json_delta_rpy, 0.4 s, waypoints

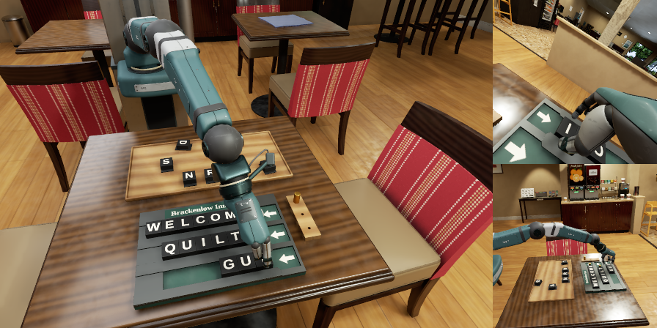R 846 153 806, 2 20 -98, 99 -10 0, 27, tips 15 17 124, 15 75 126, 7 44 65. Camera 1182 0 1328, -74 25 -62, 32 95 1

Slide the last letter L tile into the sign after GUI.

{"arm": {"position": {"x": -123.8, "y": 54.7, "z": 15.1}, "rotation": {"roll": 3.2, "pitch": -0.8, "yaw": 2.3}, "grip": 0.34, "thumb": {"thumb_x": 0.1, "thumb_y": -3.5, "thumb_z": 0.0}, "index": {"index_x": 0.0, "index_y": 5.0, "index_z": 0.0}, "middle": {"middle_x": 0.0, "middle_y": -1.0, "middle_z": 8.3}}}
